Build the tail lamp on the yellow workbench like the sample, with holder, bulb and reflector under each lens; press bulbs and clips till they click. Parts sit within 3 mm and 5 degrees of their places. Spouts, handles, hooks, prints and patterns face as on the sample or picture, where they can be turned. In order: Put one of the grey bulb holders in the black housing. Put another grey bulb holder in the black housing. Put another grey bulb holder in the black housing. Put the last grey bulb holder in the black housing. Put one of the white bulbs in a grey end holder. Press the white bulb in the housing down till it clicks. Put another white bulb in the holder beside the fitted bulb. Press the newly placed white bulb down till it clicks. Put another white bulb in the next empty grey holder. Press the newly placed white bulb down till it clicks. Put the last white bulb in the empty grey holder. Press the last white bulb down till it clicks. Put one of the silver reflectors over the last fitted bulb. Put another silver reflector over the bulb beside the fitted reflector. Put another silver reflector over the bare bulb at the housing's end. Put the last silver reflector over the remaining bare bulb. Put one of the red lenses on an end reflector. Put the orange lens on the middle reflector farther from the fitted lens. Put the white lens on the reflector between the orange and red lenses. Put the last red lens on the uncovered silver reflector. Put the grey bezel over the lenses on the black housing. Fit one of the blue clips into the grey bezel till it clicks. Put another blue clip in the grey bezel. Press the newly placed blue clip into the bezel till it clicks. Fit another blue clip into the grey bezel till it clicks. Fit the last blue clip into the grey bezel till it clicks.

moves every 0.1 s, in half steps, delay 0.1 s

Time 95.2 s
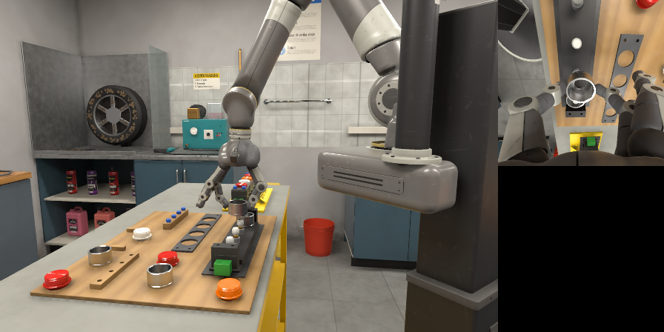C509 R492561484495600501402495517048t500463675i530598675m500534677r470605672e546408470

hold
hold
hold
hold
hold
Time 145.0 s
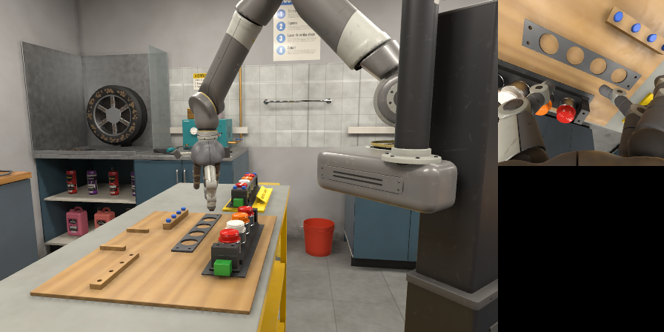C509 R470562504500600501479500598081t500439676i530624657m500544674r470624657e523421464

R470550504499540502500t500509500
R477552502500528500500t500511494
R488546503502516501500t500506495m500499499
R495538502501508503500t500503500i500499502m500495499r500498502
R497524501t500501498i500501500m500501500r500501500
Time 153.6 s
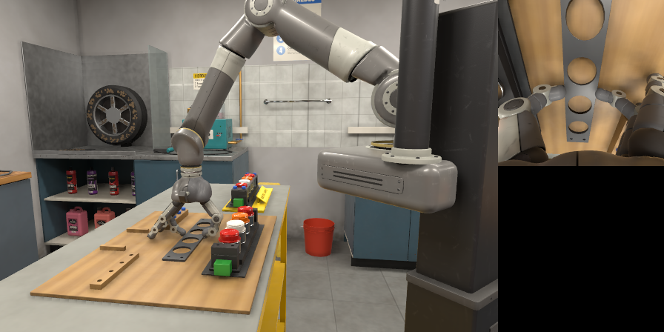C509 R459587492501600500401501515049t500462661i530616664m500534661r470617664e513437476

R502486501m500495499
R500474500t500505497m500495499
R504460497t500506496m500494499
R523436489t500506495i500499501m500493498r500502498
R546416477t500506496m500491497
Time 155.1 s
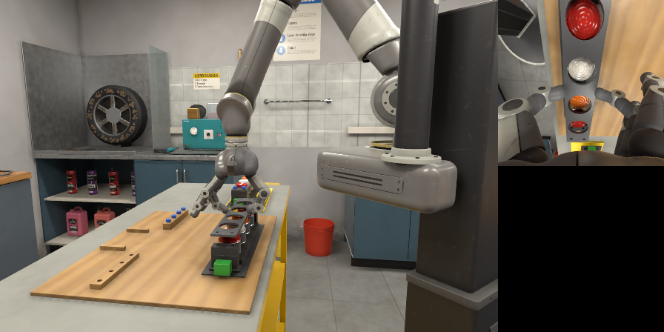C509 R492565474500600500401499516048t500462660i530609669m500534662r470610669e539410462

hold
Rt500513495i500497502m500481492r500502499
Ri500498501m500480492
Rt500514494i500497502m500479491r500501499
hold
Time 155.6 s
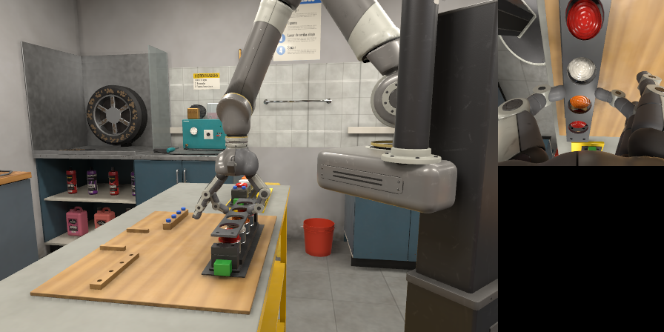C509 R492565474500600500401500516048t500462660i530603672m500534662r470612668e539410462

Rt500515494i500497502m500478491r500498501
Rt500515493i500497502m500477490r500496503
R502502501t500516493i500496501m500476490r500494503
R502506501
R502510501t500517493i500497501m500475489r500498501
R500512500i500498501r500494503
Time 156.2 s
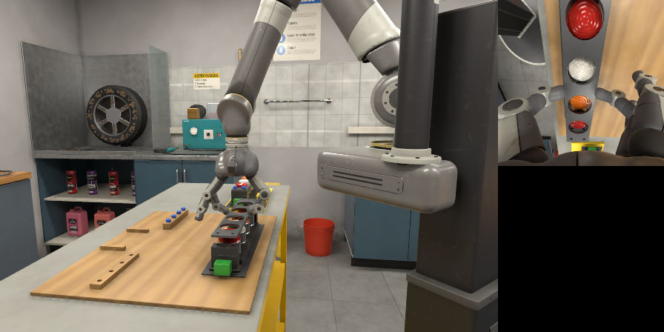C509 R492566474500600500401500516048t500463660i530597675m500534662r470605672e538410463

R500514500
R500516500
R500516500i500499501r500495502
R500512500
R500510500t500517492r500496502
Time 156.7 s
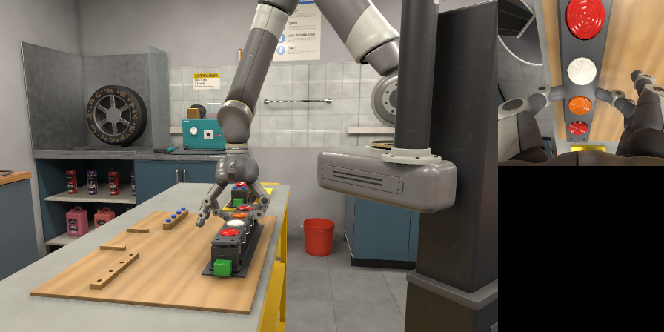C509 R492570474500600500401500516048t500463660i530596676m500534662r470599674e535412464

R500506500
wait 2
Rt500509497m500486496
R501500498t500499500m500499500r500501500
Rt500498503m500501503
Rt500497504m500503505
Rt500497505m500504506
R502500501t500499503
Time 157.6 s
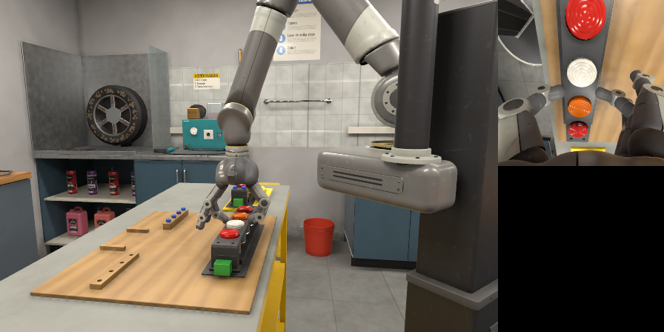C509 R492571474500600500401500516051t500461662i530595676m500535664r470596676e534413464

R500496500m500501502
R500484500
R499470502
R498460504t500499500i500512494r500512493
R493460510t500501498i500530481m500498494r500529480
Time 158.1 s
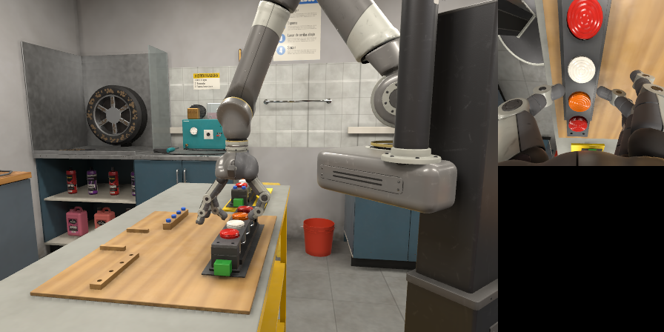C509 R492568474500600500401500516055t500460665i530595676m500538668r470596676e537411463

R471474533t500512492m500490492
R448490560499500497500t500512492m500490493
R431500581m500490497r500506495
R423502590499500497500
R421502593m500494500
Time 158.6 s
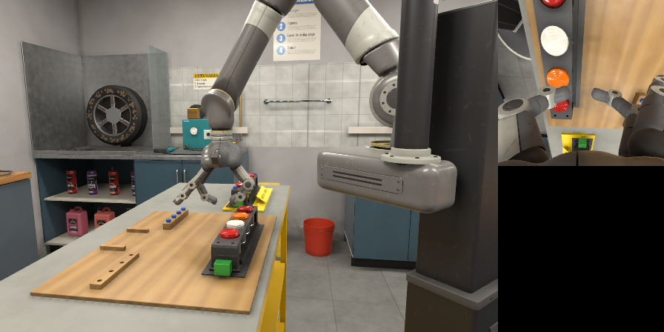C509 R479562489501600499401502516033t500471657i530623658m500527660r470625657e536413468

R420502595501500498500t500502501m500496500e453552540
R418504594t500505501
R418510594501500498500t500506499i500500499m500496497r500498502
R420528595t500503500i500501499m500499499r500500501
R421548593t500502499i500501499m500494498r500499501
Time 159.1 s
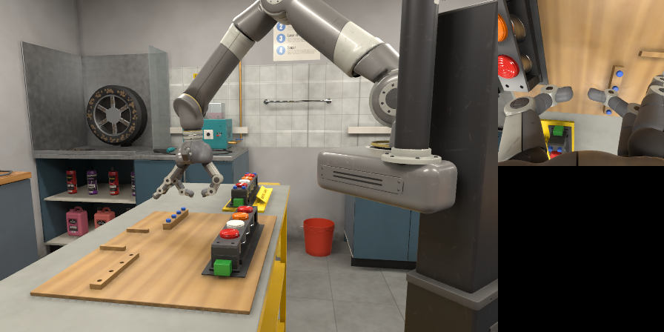C509 R457564515505600499401505516022t500475657i530622660m500521659r470624657e523429481

R427558585502500501500t500506497i500499500m500487495r500496504
R436556576t500501500i500503497m500498500r500499500
R451544557502500501500t500499501i500505496m500505502r500502498
R470528537i500506494m500509504
R483514517
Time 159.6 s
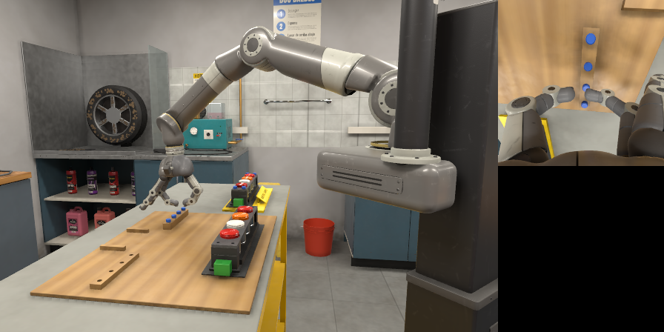C509 R440577535506600498402506516017t500477657i530622660m500518659r470623658e510457492

R495504506i500502498r500501499
hold
R500500500
hold
hold
hold
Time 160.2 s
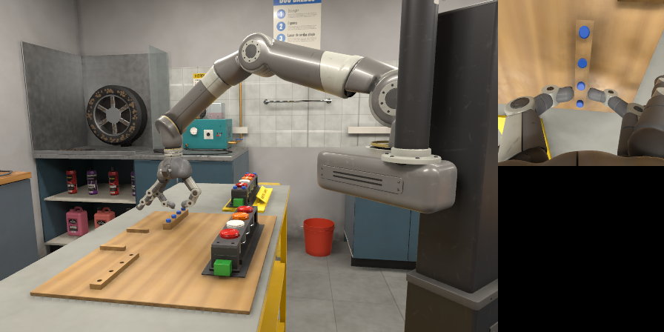C509 R439579537505600499401505516022t500476657i530625657m500521660r470625657e509461493

R501504498
R499510497
R499514497
R498516499t500505500m500496500
R500512500t500506500m500495500
R500508500m500495500
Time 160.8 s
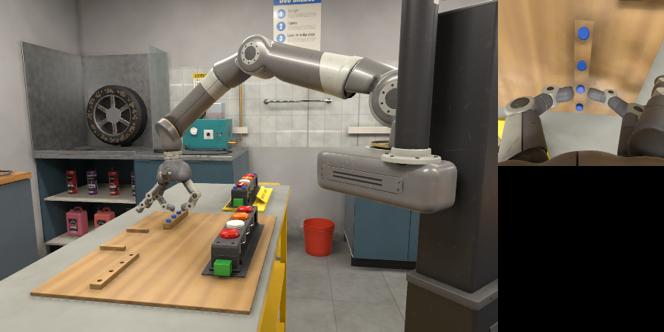C509 R439581536505600499401505516021t500477658i530625657m500521660r470625657e508463493

Rt500504500m500495500
Rm500495500
Rt500503500m500495500
R502500501t500499500m500499500
Rt500502498i500498502m500495497r500498502
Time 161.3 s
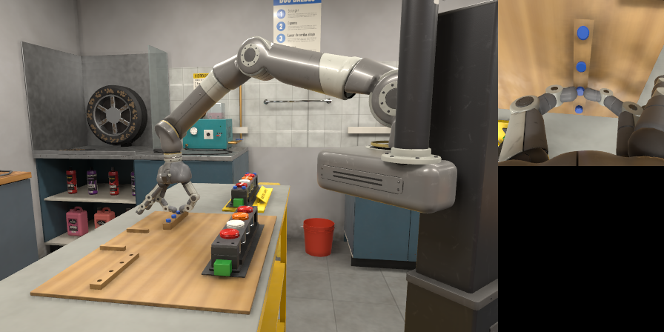C509 R439582536505600499401505516009t500482658i530625657m500514661r470625657e508463493

Rt500505496i500493506m500490494r500493506
R500498500t500508495i500493506m500487492r500493506
R500486500i500492506r500492506
R501468498t500510495i500492506m500486493r500492506
R506442496i500492506r500492506
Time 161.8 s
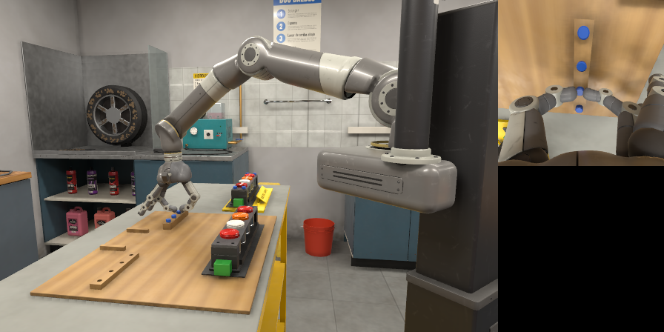C509 R439581536505600499401505516008t500482658i530618663m500513660r470618663e508462493

R518422495i500492505r500492505
R548420483i500492505m500486492r500492505
R579434468i500492505r500492505
R600458461i500492505r500492505
R611480457i500492504r500492505
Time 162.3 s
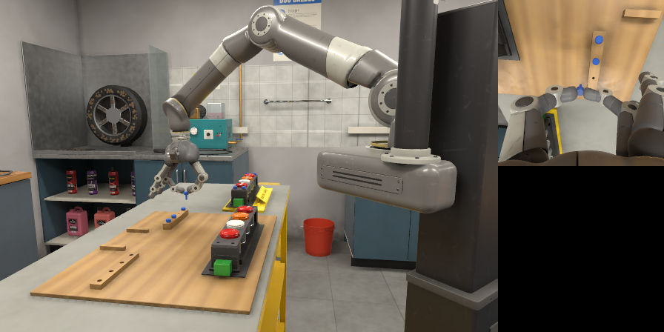C509 R446565533505600499401505516008t500482658i530607670m500513660r470607670e517442489

R613494456
R613498456
R613500456i500496502r500499500
R612502455
R603502460
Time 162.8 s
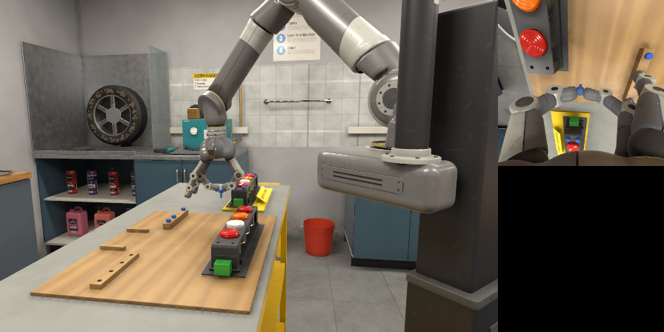C509 R480560520504600500401504516008t500482658i530597675m500513660r470598676e535421482

R589504464r500498500
R565512473
R543516485r500497501
R519512493
R505506498
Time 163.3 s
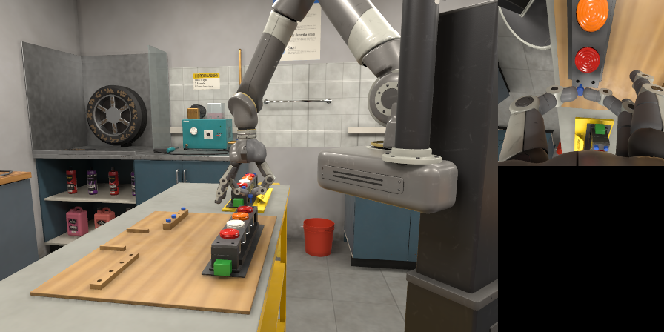C509 R501563511505600499401505516008t500482658i530594677m500513660r470595676e544413478

hold
hold
hold
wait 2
R501504498
R501508498
